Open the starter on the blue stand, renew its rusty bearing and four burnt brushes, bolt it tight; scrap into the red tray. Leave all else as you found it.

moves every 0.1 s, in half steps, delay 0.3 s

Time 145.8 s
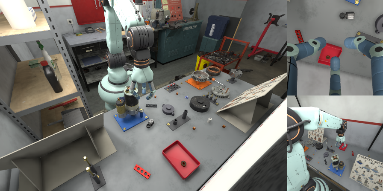C541 R496596364502600496591499541034t500475647i522513647m478513646e461505442

R444508557503490503500
R465520535505488503500
R484528517505488503500
R495520503
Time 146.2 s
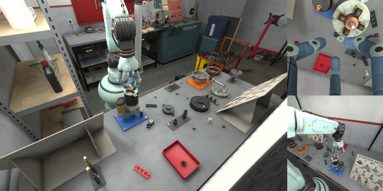C541 R480594381502600498587500549034t500475647i522513647m478513646e453503460

R498506500500498502500
hold
R500500500
Rt500505500i496497500m504498500
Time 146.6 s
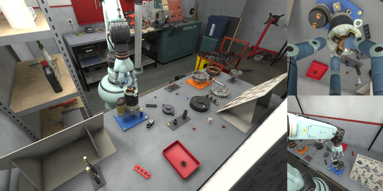C541 R475598386500600500583500555034t500475647i522513647m478513646e453503463

hold
Rt500505500i495497500m504497500
Rt500502500i498499500m502499500
Rt500504498i495497498m504497498
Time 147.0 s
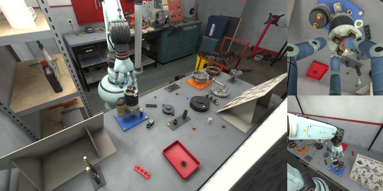C541 R475598386500600500583500555033t500476647i521513647m479512646e452503463

Rt500502500i498499500m502499500
R500502500t500503499i495497498m504498499
R500512500t500506498i492496496m507496497
R500522500t500499500i501500500m499500500
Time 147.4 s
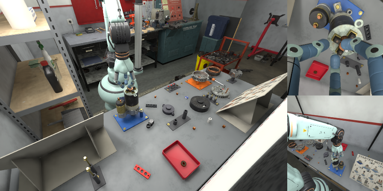C541 R475598386500600500583500555021t500482646i516509646m484509646e452503463

R500528500t500498501i503502502m498501501
R500528500
R500522500
R500514502
